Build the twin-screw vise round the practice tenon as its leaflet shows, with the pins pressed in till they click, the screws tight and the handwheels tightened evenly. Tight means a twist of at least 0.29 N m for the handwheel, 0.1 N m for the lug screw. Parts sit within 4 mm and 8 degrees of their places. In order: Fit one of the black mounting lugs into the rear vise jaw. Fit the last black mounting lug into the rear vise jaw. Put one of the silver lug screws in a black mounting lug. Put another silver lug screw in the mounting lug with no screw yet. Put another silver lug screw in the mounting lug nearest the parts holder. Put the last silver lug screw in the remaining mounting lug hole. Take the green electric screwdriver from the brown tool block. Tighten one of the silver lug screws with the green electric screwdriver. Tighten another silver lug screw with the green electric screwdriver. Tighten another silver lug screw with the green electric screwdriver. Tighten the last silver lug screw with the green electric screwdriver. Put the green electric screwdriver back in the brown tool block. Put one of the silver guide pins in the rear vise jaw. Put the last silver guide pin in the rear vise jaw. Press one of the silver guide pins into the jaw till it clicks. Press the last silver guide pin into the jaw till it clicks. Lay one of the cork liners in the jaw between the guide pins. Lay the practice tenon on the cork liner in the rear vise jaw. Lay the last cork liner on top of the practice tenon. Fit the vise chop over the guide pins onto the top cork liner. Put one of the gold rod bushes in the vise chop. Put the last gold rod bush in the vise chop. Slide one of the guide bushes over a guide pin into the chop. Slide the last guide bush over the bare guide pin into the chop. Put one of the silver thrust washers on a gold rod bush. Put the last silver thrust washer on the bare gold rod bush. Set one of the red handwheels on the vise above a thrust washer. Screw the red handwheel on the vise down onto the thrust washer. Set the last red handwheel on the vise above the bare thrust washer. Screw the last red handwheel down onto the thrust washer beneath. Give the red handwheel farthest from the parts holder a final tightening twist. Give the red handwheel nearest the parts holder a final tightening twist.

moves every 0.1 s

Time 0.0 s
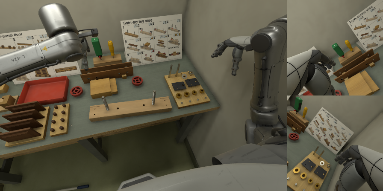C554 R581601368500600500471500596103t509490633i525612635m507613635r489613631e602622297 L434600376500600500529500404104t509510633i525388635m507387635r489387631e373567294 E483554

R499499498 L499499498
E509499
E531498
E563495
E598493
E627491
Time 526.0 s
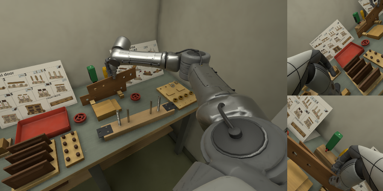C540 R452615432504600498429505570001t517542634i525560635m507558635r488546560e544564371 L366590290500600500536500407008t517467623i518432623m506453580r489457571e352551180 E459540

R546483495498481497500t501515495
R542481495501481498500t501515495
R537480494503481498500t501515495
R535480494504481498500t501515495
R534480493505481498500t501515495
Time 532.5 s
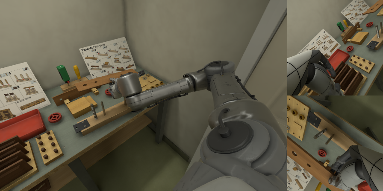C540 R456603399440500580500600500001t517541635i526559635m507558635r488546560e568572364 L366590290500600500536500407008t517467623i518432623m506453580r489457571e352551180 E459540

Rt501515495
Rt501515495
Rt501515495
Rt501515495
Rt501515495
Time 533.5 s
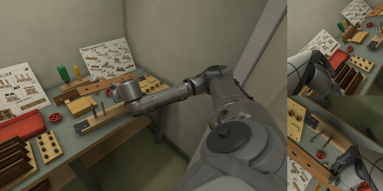C540 R456611399440501580500600499001t517541635i526559635m507558635r488546560e568576364 L366590290500600500536500407008t517467623i518432623m506453580r489457571e352551180 E459540

R502530497t501515495
R502526498t501515495
R502520499t501515495
R501513499t502515495
R501506499
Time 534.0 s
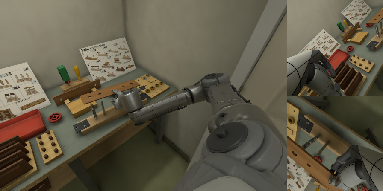C540 R457622399440500580500600500001t517541635i526559635m507558635r488546560e568583362 L366590290500600500536500407008t517467623i518432623m506453580r489457571e352551180 E459540

hold
hold
hold
R500504499503499499500
R500510499505499498500
R500513498506499498500
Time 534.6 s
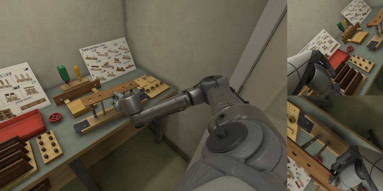C540 R456625399439498580502600504001t517541635i526559635m507558635r488546560e568585361 L366590290500600500536500407008t517467623i518432623m506453580r489457571e352551180 E459540

R501511498506500499500
R501506498504500499500
hold
hold
hold
R501500500
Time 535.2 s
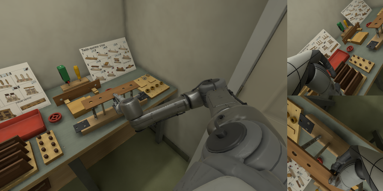C540 R457627398439495579503600508001t517541635i526559635m507558635r488546560e567588360 L366590290500600500536500407008t517467623i518432623m506453580r489457571e352551180 E459540

R501502500
R500505499
R500505499
R501505499
R501505499
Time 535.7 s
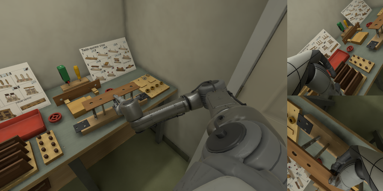C540 R457629398439495579503600508001t517541635i526559635m507558635r488546560e567590360 L366590290500600500536500407008t517467623i518432623m506453580r489457571e352551180 E459540

R501506499
R500505499
R500504499
R500502499
hold
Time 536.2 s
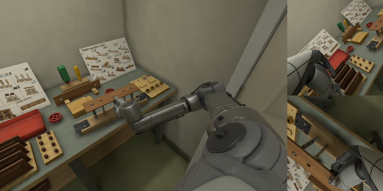C540 R456632398439495579503600508001t517541635i526559635m507558635r488546560e566591359 L366590290500600500536500407008t517467623i518432623m506453580r489457571e352551180 E459540

hold
Rt503514496
Rt501507498i499498499m499495498
Rt500500499i500501500m500500501
Rt500499500m500501500
Ri500501500
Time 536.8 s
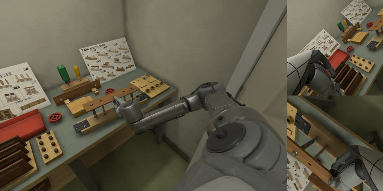C540 R456632398439495579503600508004t517539635i526561635m507559636r488546560e566591359 L366590290500600500536500407008t517467623i518432623m506453580r489457571e352551180 E459540

Rt500500499i500501500m500501499
Rt500499500i500502500m500502500
Rt499495500i500505500m500506500r500499501
Rt499493500i500508500m500510500r500498505
Rm500507500r500499507
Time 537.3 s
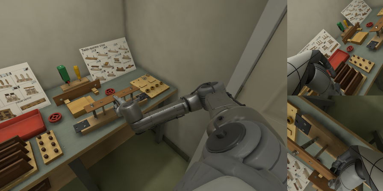C540 R456632398439495579503600508017t516534635i526567635m507567635r488545563e566591359 L366590290500600500536500407008t517467623i518432623m506453580r489457571e352551180 E459540

Rt500497499r501500507
Rr501499506
Ri499500500m499500500
Rr500499503
hold
Rt500500501
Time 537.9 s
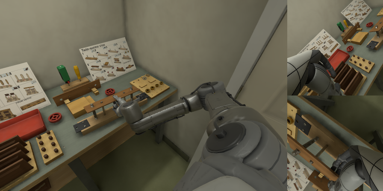C540 R456632398439495579503600508021t515532634i525570635m507569635r489544571e566591359 L366590290500600500536500407008t517467623i518432623m506453580r489457571e352551180 E459540

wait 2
R500500500499500500500
R499501502
R498501503498500499500
R498502504498500498500
R498502504498500498500
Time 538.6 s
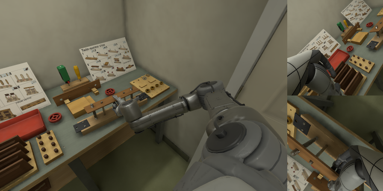C540 R456633399439498579504600506021t515532635i525570635m507569635r489544571e565591360 L366590290500600500536500407008t517467623i518432623m506453580r489457571e352551180 E459540

R497502503498500498500
R497501503498500499500
R497501503498500499500
R498501504498500498500
R498502503497500498500
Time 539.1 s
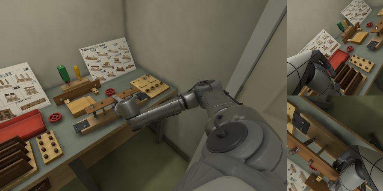C540 R454635402439502579507600503021t515532635i525570635m507569635r489544571e563590361 L366590290500600500536500407008t517467623i518432623m506453580r489457571e352551180 E459540

R499503503497500498500
R499504502497500498500
R499504501498500498500
R500504500498500498500
R500504499497500498500
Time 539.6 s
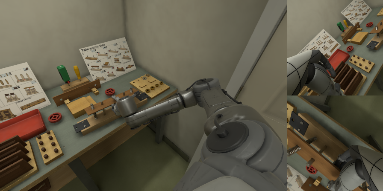C540 R453638403439508579511599498021t515532635i525570635m507569635r489544571e561589362 L366590290500600500536500407008t517467623i518432623m506453580r489457571e352551180 E459540

R500504499497500498500i501499500
R500504499497500498500
R501505500497500498500
R501505500498500498500i499500500
R501505499498500498500i499500500
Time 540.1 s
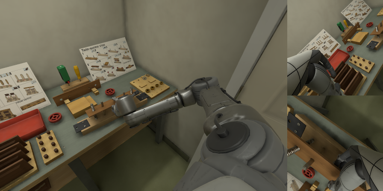C540 R453640403440514579514599493020t515532635i526569636m507569635r489544571e560588362 L366590290500600500536500407008t517467623i518432623m506453580r489457571e352551180 E459540

R501504499497500498500
R500504499497500498500
R500504500498500498500
R501505499498500498500i500499500
R501504499497500498500
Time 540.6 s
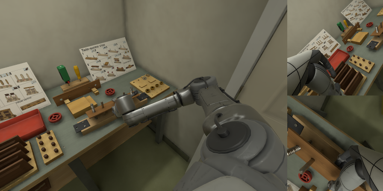C540 R453643403440519578517598489021t515532635i525570636m507569635r489544571e559588363 L366590290500600500536500407008t517467623i518432623m506453580r489457571e352551180 E459540

R500504499497500498500
R500504499497500499500
R501504499497500499500
R501504499498500498500
R501504499498500498500
